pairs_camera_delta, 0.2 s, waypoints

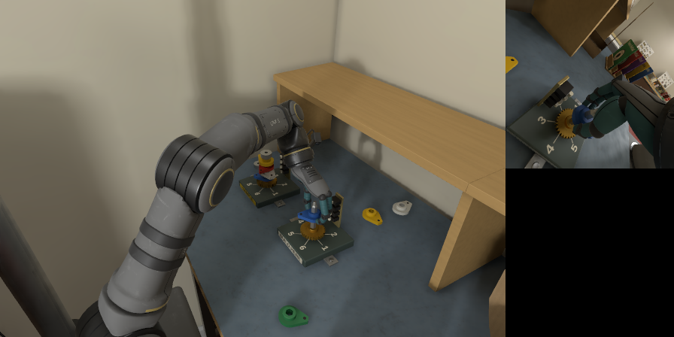R 138 98 743, 5 85 53, 45 45 -77, 34, tips 12 10 104, 20 56 106, 5 57 105. Base. Camera 584, -4 -83 -55

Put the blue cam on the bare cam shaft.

position x=+1 y=+20 z=+13 rotation rx=+0.0 ry=-0.1 rz=+0.0 grip=-15 thumb thumb_x=-1 thumb_y=+14 thumb_z=-2 index index_x=-1 index_y=-6 index_z=-2 middle middle_x=+0 middle_y=-7 middle_z=-2 | base forward=+0 left=+0 turn_left=+0.0
